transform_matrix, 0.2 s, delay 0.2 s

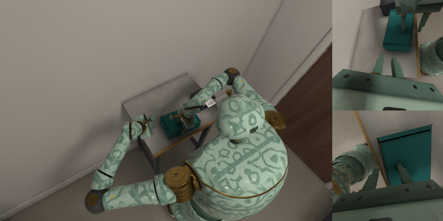R 375 18 84, 7 12 -99, 99 -12 6, 52. L 443 167 162, 27 -64 -72, -90 10 -42, 22. Base. Camera 2 383 1076, 44 -30 -85, -53 -85 3
right matrix: 0.109 0.991 0.074 0.375 0.985 -0.118 0.124 0.018 0.132 0.059 -0.990 0.084; gripper: 0.052
left matrix: -0.343 -0.901 0.266 0.443 -0.765 0.103 -0.636 0.167 0.546 -0.422 -0.724 0.162; gripper: 0.022
base: 0.000 0.000 0.000

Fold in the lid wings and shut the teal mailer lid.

right matrix: 0.110 0.992 0.069 0.375 0.985 -0.118 0.126 0.018 0.133 0.054 -0.990 0.100
left matrix: -0.343 -0.901 0.266 0.443 -0.765 0.103 -0.636 0.167 0.545 -0.422 -0.724 0.163
